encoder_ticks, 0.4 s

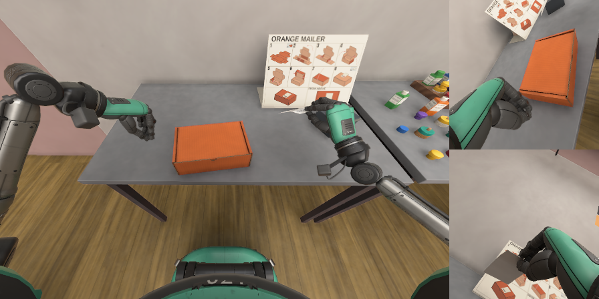R joints -13 58 0 123 84 22 -33, 533 -264 956, 89 25 -38, 36 11 93, 0, tips 15 40 124, 20 51 126, 4 52 125, -13 47 121, -27 49 109. L joints 25 46 -1 127 65 -91 -5, 449 222 930, 0 0 -100, -76 65 0, 0, tips 15 -41 124, 21 -51 126, 4 -50 125, -13 -50 122, -28 -53 109. Torso joints 210. Base. Head 0 43. Camera 153 0 1251, 61 0 -79, 0 -100 0
1901,2713,2043,3444,2999,2297,1671,0,15,40,124,20,51,126,4,52,125,-13,47,121,-27,49,109,2336,2567,2034,3494,2785,1014,1991,0,15,-41,124,21,-51,126,4,-50,125,-13,-50,122,-28,-53,109,210,0,0,2048,2049,2537

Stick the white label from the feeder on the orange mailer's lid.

2013,2543,1851,3533,3284,2332,1153,0,16,50,120,20,44,123,4,49,124,-13,47,121,-27,49,109,2334,2567,2034,3494,2785,1015,1990,0,15,-44,124,21,-48,125,4,-49,125,-13,-50,122,-28,-54,109,211,0,0,2048,2049,2537
